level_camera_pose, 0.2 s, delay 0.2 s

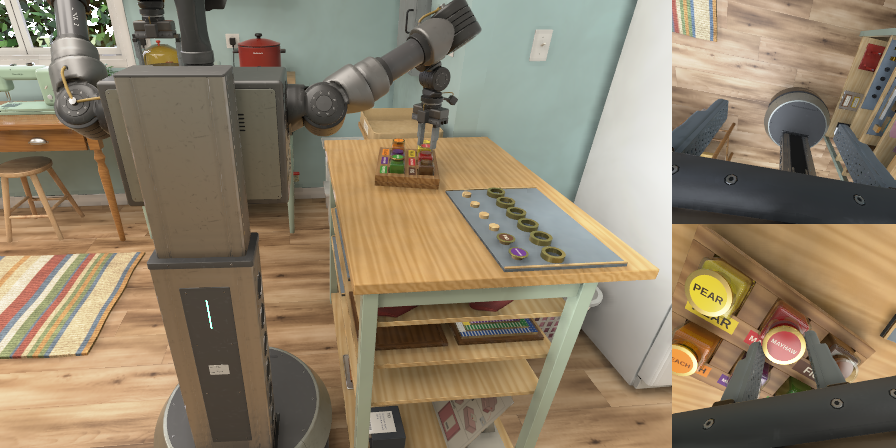R 302 444 1339, 0 100 0, 63 0 -77, 43. L -548 208 1400, 0 100 0, 100 0 5, 110. Base. Camera 1390, 0 49 87, 100 -1 0
R576611585500600500563500423043 L363552600500600500600500505110 B500500500

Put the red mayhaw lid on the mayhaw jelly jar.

R576613585500600500563500423041
